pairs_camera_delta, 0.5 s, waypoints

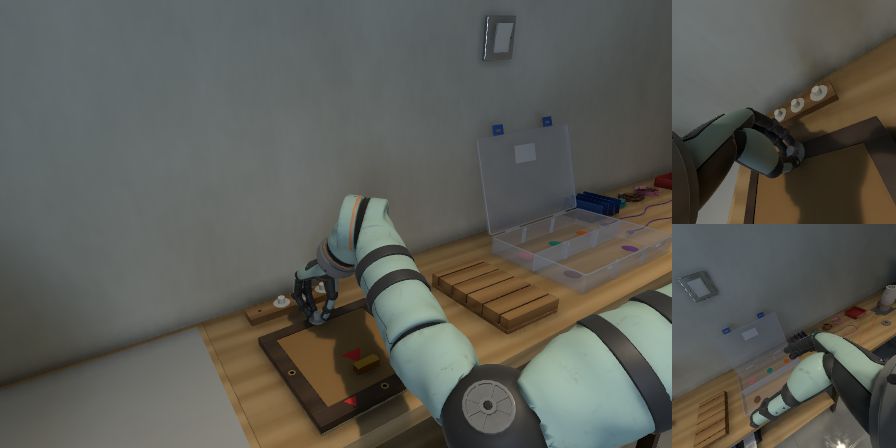R 656 -225 575, -78 54 31, 27 -15 95, 81, tips 13 -10 103, 18 89 104, 3 90 105. L -29 144 679, 4 93 37, 83 18 -53, 15, tips 12 -26 104, 20 -54 105, 5 -53 105. Base. Camera 413, -5 -93 -37

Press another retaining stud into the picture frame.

R: position x=+0 y=+0 z=+1 rotation rx=+0.0 ry=+0.0 rz=+0.1 | L: position x=-57 y=-33 z=+31 rotation rx=-0.8 ry=-12.2 rz=-5.2 grip=+3 thumb thumb_x=+0 thumb_y=+1 thumb_z=+0 index index_x=+0 index_y=+1 index_z=+0 middle middle_x=+1 middle_y=-2 middle_z=+0 | base forward=+0 left=+0 turn_left=+0.0
